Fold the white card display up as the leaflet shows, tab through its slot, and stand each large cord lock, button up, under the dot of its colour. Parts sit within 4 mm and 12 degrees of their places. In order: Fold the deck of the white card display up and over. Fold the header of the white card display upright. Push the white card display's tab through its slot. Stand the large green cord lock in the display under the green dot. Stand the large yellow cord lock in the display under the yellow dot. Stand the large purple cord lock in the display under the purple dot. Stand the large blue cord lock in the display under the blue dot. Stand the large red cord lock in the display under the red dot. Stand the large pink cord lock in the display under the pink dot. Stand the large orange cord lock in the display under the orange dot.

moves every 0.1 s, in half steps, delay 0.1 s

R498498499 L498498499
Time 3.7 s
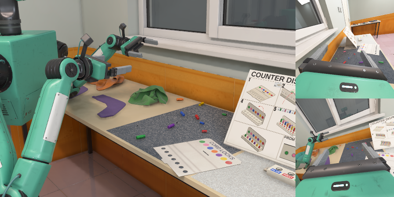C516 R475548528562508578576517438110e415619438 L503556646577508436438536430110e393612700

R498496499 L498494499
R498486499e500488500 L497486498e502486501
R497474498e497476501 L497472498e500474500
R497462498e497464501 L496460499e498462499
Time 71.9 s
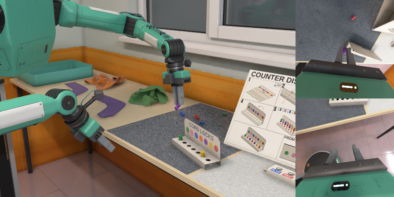C516 R468606495550579536559500419049e373559412 L530600570513598485562481424013e484530665

L514484385535510453500
L514498385537510453500e541490339
L512512387539508454500e527496327
L511530393542508454500e509510322
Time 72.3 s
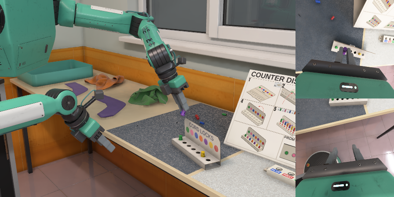C516 R468606495550579536559500419049e373559412 L533598546544590507550482415013e494527636

L511546403543506455500e488528317
L510558415544506457500
L513562429541504462500
L517558461527502475500
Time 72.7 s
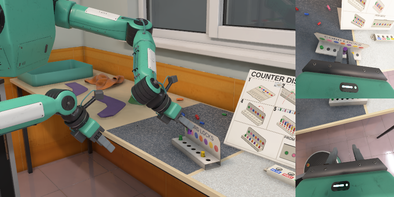C516 R468606495550579536559500419049e373559412 L535608526570566528542495409013e492531599

L524550487515502486500
L529544510
L527538517
L519524515
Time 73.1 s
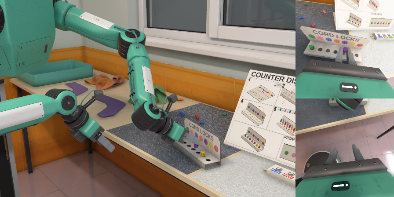C516 R468606495550579536559500419049e373559412 L540618523576556533540500409013e485540584

hold
hold
hold
hold
hold
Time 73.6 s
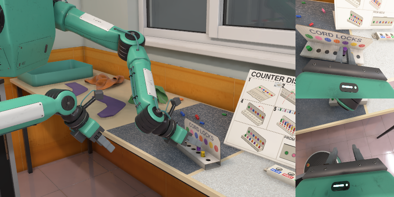C516 R468606495550579536559500419049e373559412 L542621524576556533540500408013e485542585

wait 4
L498500503499500502500
L495502504498500506500
L495504504498500506500
L496506502
L497508501
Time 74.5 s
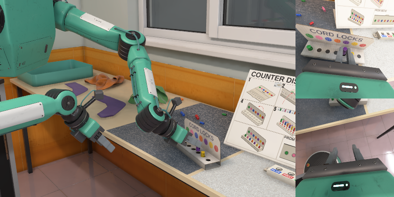C516 R468606495550579536559500419049e373559412 L542621524574558533540500409013e485542586

L497508501
L499508502
L498508503
L499508502
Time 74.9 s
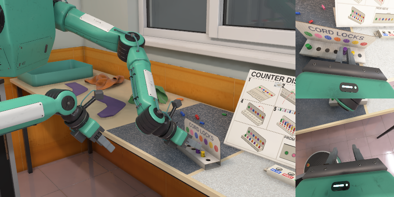C516 R468606495550579536559500419049e373559412 L541623524574559533540500409013e484543585

L499508502
L499508502
L499506504
L499504504500500500510
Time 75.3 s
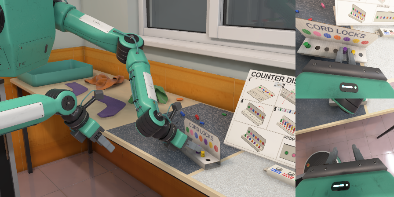C516 R468606495550579536559500419049e373559412 L541626524574559533540500409013e483545584

L499502502500500500508
hold
hold
L498498503
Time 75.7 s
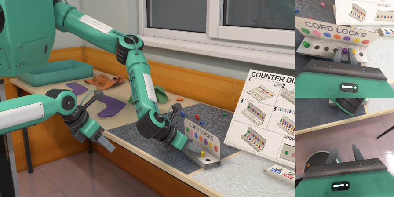C516 R468606495550579536559500419049e373559412 L542627524574559533540501409021e483545584

hold
hold
hold
L482482495
L467464487
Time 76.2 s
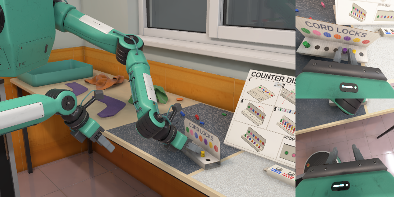C516 R468606495550579536559500419049e373559412 L541627524574559533540500409021e483545584

L458454483498498499500e509474497
L462454488494494498500e509476497
L472454502483482496500e511480512
L487450523470468494500
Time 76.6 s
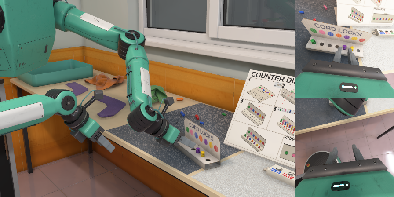C516 R468607495550579537559500419049e373559412 L534619521574559533542499409021e485541584

L495450535461458490500
L499450543455452488500
L501456547454448485500
L504460551454446485500
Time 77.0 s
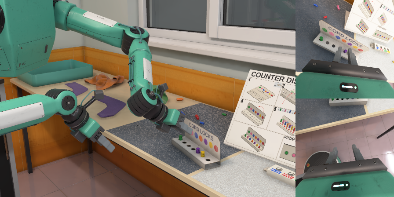C516 R468606495550579536559500419049e373559412 L533609527568564537564474427021e489538593

L503468556457446485500
L503470558460444484500e506508551
L504476561461444483500e504510551
L503476563461444483500e502512553
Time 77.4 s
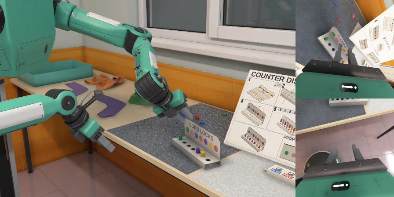C516 R468606495550579536559500419049e373559412 L534602538559569541581450469021e491540605

L502480567464442482500
L504482568465440483500
L506484569466440482500
L504486571468440480507
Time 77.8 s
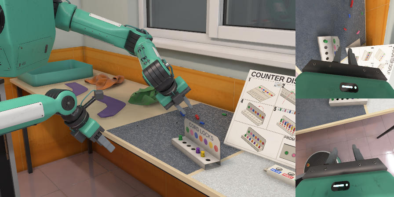C516 R468606495550579536559500419049e373559412 L535598551549574545577438518021e491543616

L505490574470440480500
L505492574473438479513
L505494574476438479500
L503498573476438479508e485520543
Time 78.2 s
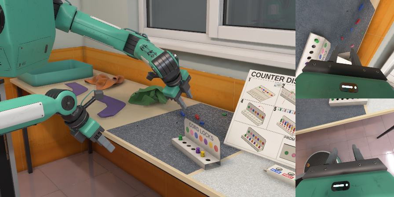C516 R468606495550579536559500419049e373559412 L537595565539578548550438560041e489549628

L505500574477436477500e487514544
L505500574479436478500e494496544
L504504571482436478500e501476547
L506506569483436476500e506462548
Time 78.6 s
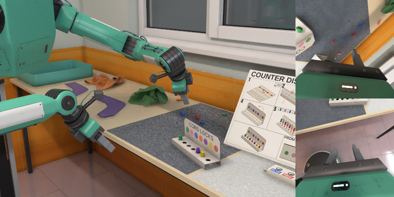C516 R468606495550579536559500419049e373559412 L538596580529581551507445583049e486551637

L506510569485436475500e505462545
L504512568485434475500e505458542
L503512566487434476500e505460535
L504514564490434476500e503464531
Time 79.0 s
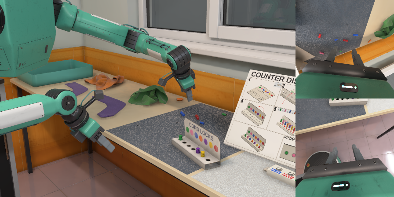C516 R468606495550579536559500419049e373559412 L540598594518583553459457580049e487543647

L504520561493434475500e496488524
L503522558493434475500e489510519
L500528556495434475500e485524514
L501530552498434474500e486526510
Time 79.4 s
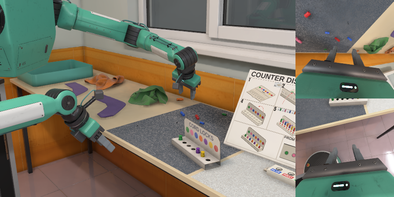C516 R468606495550579536559500419049e373559412 L541602607507584555420472553049e486540653

L501536547500434476500e487530501
L501540544501436474500e489528498
L499546540503438475500
L499550536505444479500
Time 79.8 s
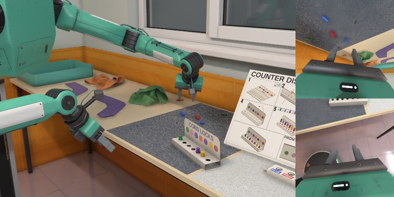C516 R468606495550579536559500419049e373559412 L542609617495583555401488510049e483546655

L499552526503462485500
L496554519501480491500
L497552515501492496500
L496546512
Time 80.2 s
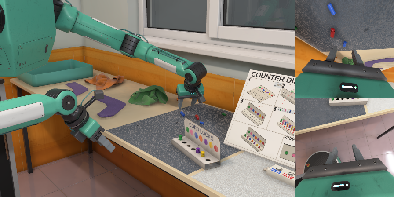C516 R468606495550579536559500419049e373559412 L542621623488583554402499480049e481552653

L495528507
hold
hold
hold
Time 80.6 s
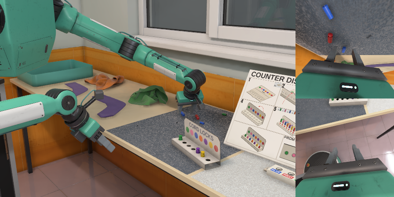C516 R468606495550579536559500419049e373559412 L541627624488583555402500479049e480555652

L499498502
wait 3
L499500502500500500495
L498502506
L499506509500500500495
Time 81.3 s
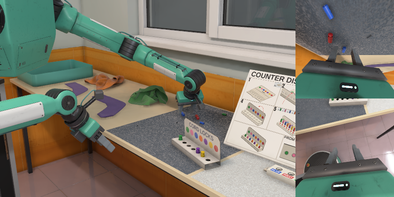C516 R468606495550579536559500419049e373559412 L541627624488583555402500479044e480555652

L498506511
L498506511500500500494
L496506509
L496506509
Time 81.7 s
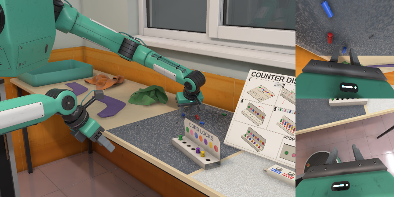C516 R468606495550579536559500419049e373559412 L541629626488583555402500479033e479555653

L499506509500502500496
L498506511e502496501
L496506509
L496504509
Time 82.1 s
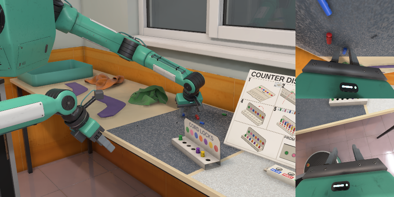C516 R468606495550579536559500419049e373559412 L541631628488583555402500480029e479555654

L497504508
L496504509
L496504509
L494502508
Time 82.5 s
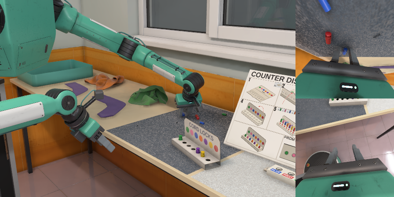C516 R468606495550579536559500419049e373559412 L540632630488583555402500480029e479555655

L496502509
L496502509
L496502509
L495504511
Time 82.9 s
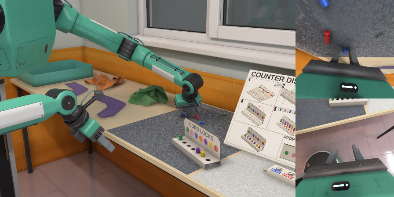C516 R468606495550579536559500419049e373559412 L540632632489583555402500480029e478555656

L500498500
L498498499
hold
hold
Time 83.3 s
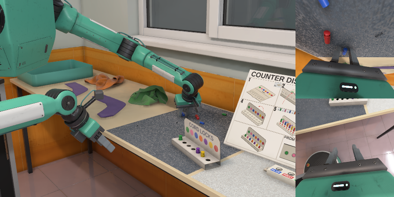C516 R468607495550579536559500419049e373559412 L540632631488583555402500480029e478555656

hold
hold
L499498502500500500481
hold
hold
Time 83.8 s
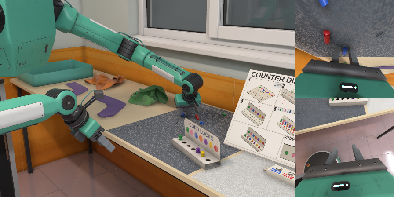C516 R468606495550579536559500419049e373559412 L540632632488583555402499480017e478555656

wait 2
L498498499498500499497
L498498499498500499497
L499498502500500500497
L499498502500500500497
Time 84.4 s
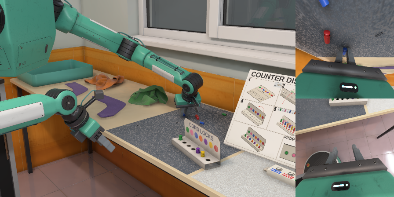C516 R468606495550579536559500419049e373559412 L540632632489583554402500480013e478555657

L498494499500500500497
L499470494500500500497
L500444490500502500497
L500428483499514504497
L497430476498528511497
